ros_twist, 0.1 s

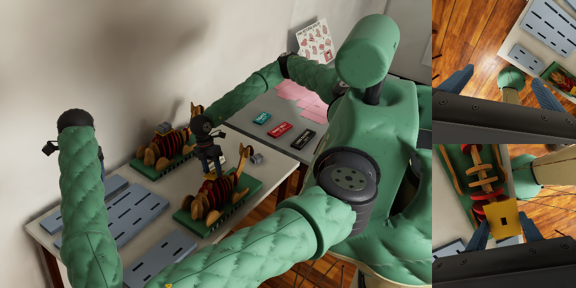R 541 -240 200, -33 12 -94, -88 32 35, 55. L 718 307 513, 0 0 -100, 0 -100 0, 110. Base. Camera 155 990 1296, 24 -77 -59, -94 -32 4

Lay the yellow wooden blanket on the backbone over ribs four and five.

right_twist: {linear: {x: -0.008, y: 0.005, z: -0.006}, angular: {x: -0.21, y: -0.66, z: -0.01}}
right_gripper: {position: 0.045}
left_twist: {linear: {x: 0.000, y: 0.000, z: 0.000}, angular: {x: 0.00, y: 0.00, z: 0.00}}
left_gripper: {position: 0.110}
cmd_vel: {linear: {x: 0.000, y: 0.000}, angular: {z: 0.00}}
